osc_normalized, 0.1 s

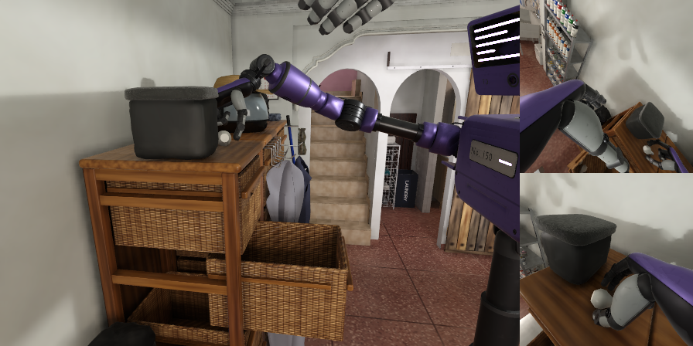R 1022 -58 651, -6 41 -91, 96 29 7, 75, tips 26 31 218, 41 131 220, 11 133 219, -17 70 115, -37 68 104. L 639 370 993, 59 -65 -48, -52 -76 39, 168, tips 26 19 216, 37 -182 218, 7 -183 219, -22 -184 213, -49 -181 180. Camera 678 1065 802, 17 -95 -25, -98 -18 -1

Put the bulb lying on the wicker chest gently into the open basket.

[0.000, 0.003, -0.011, 0.000, 0.000, 0.000, 0.22, 0.001, -0.006, 0.000, 0.000, 0.007, 0.000, 0.000, 0.000, 0.000, 0.000, 0.000, 0.007, 0.000, 0.000, 0.000, 0.000, 0.000, 0.000, 0.000, 0.000, 0.000, -1.00, 0.000, 0.000, 0.000, 0.000, 0.000, 0.000, 0.000, 0.000, 0.000, 0.000, 0.000, 0.000, 0.000, 0.000, 0.000]
